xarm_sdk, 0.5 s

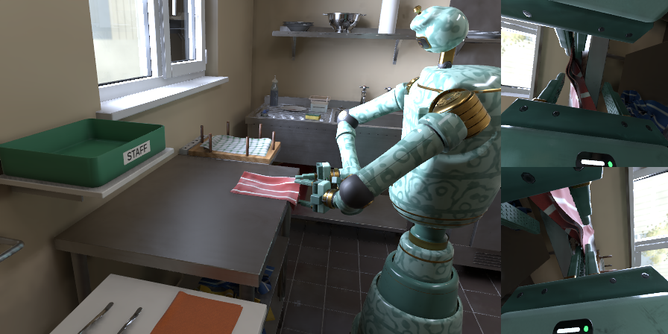R 477 -76 899, 98 17 -11, 11 1 99, 5. L 468 -18 872, 91 -41 -10, -9 4 -100, 70. Base. Camera 352 1234 1413, 22 -91 -34, -97 -25 3
right.set_servo_cartesian([477.2, -76.5, 898.6, 96.5, -0.6, 100.1])
right.set_gripper_position(35)
left.set_servo_cartesian([468.1, -17.6, 872.3, -95.5, 0.0, -114.5])
left.set_gripper_position(540)
base.move(0.0, 0.0, 0.0)

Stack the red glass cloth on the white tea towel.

right.set_servo_cartesian([477.2, -76.6, 898.7, 96.4, -0.6, 100.1])
right.set_gripper_position(2)
left.set_servo_cartesian([482.6, -20.4, 899.4, -93.8, -0.1, -115.6])
left.set_gripper_position(409)
base.move(-0.1, 0.0, 0.0)
